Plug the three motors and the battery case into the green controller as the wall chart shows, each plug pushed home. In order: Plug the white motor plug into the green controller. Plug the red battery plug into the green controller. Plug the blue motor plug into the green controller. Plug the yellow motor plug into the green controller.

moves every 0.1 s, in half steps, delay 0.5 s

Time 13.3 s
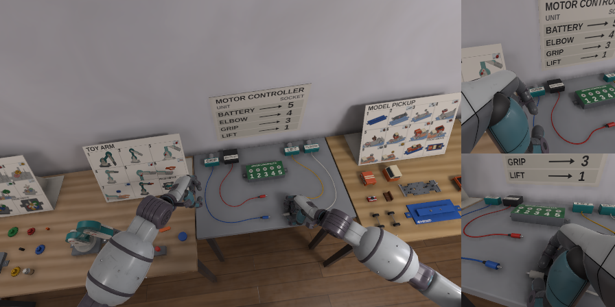C557 R542772341448585494489500599010t525537632i526580635m508555593e664729247 L453725347545589508517500401011t524464633i526420635m509446593e386686212

R498504499t499503501i500495500
R500502500i500496501
Rt499502501i500496501
R499502502t499503500i500495500
Rt499504500i501494500
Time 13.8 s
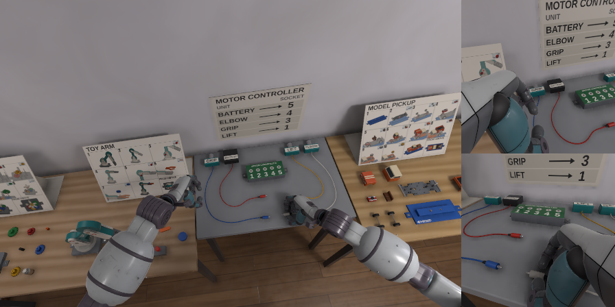C557 R542772341448585494489500599008t525538632i526578635m508555593e664729247 L453725347545589508517500401011t524464633i526420635m509446593e386686212

R500502500t499504500i501494500
Rt499499500i500499499
Rt500501499i500498498m500500499
Rt500503498i501497497m500499496
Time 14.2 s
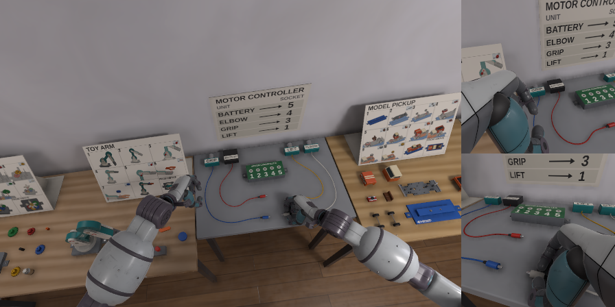C557 R542772341448585494489500599004t525540633i527573636m508555593e664730247 L453725347545589508517500401011t524464633i526420635m509446593e386686212

Rt500505498i501495497
Rm500500496
R502500501i500496499m501500496
Rt500502500i500498500m501500496
